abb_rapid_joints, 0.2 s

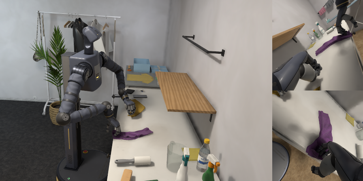R joints -9 48 -31 133 19 -80 40, 300 -233 135, -28 -5 -96, 94 16 -29, 49, tips 15 19 124, 21 83 124, 4 82 124, -12 76 122, -27 78 109. L joints 31 56 -84 120 -22 -24 71, 381 57 158, 27 -29 -92, -62 68 -39, 0, tips 11 -42 121, 22 -48 125, 3 -51 126, -13 -51 122, -27 -53 109. Torso joints 751. Base. Camera 683 -1699 1042, -14 93 -35, 98 17 6
T_ROB_R: MoveAbsJ [-9.2,47.6,-31.1,133.3,18.8,-80.3,40.2], vmax, fine, tool0;
T_ROB_R: g_MoveTo 48.6;
T_ROB_R: Set_thumb [14.9,18.8,124.5];
T_ROB_R: Set_index [20.8,82.8,123.9];
T_ROB_R: Set_middle [4.0,81.9,123.8];
T_ROB_R: Set_ring [-12.2,75.7,121.9];
T_ROB_R: Set_little [-27.4,77.7,109.1];
T_ROB_L: MoveAbsJ [30.6,55.7,-83.9,120.4,-22.4,-24.1,71.0], vmax, fine, tool0;
T_ROB_L: g_MoveTo 0.0;
T_ROB_L: Set_thumb [11.3,-42.5,121.4];
T_ROB_L: Set_index [21.5,-47.5,124.7];
T_ROB_L: Set_middle [3.4,-50.9,125.7];
T_ROB_L: Set_ring [-12.8,-50.9,121.9];
T_ROB_L: Set_little [-27.4,-53.1,109.5];
Set_torso [751.3];
Set_base [0.0,0.0,0.0];

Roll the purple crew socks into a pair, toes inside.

T_ROB_R: MoveAbsJ [-11.3,48.1,-31.0,133.9,17.3,-78.5,40.6], vmax, fine, tool0;
T_ROB_R: g_MoveTo 59.1;
T_ROB_R: Set_thumb [14.9,14.8,124.4];
T_ROB_R: Set_index [20.7,84.9,124.2];
T_ROB_R: Set_middle [4.2,92.1,125.0];
T_ROB_R: Set_ring [-12.2,79.5,121.9];
T_ROB_R: Set_little [-27.3,81.6,109.0];
T_ROB_L: MoveAbsJ [30.7,55.7,-84.0,120.4,-22.3,-24.1,70.9], vmax, fine, tool0;
T_ROB_L: Set_thumb [11.7,-43.7,121.7];
T_ROB_L: Set_index [22.4,-48.4,125.3];
T_ROB_L: Set_middle [3.6,-49.0,124.7];
T_ROB_L: Set_ring [-12.7,-51.0,121.9];
